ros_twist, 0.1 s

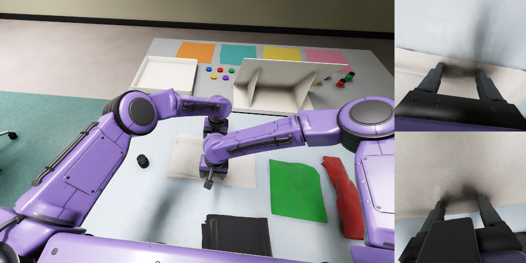R 392 -26 21, 0 -1 -100, 0 -100 1, 71. L 561 -26 20, 0 0 -100, -1 -100 0, 69. Base. Head 6 54. Camera 123 7 685, 58 6 -81, 10 -100 0

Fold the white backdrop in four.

right_twist: {linear: {x: 0.000, y: 0.000, z: -0.006}, angular: {x: 0.00, y: 0.00, z: 0.00}}
right_gripper: {position: 0.071}
left_twist: {linear: {x: 0.001, y: 0.000, z: -0.011}, angular: {x: 0.00, y: 0.00, z: 0.00}}
left_gripper: {position: 0.069}
cmd_vel: {linear: {x: 0.000, y: 0.000}, angular: {z: 0.00}}
head: {pan: 0.00, tilt: 0.00}
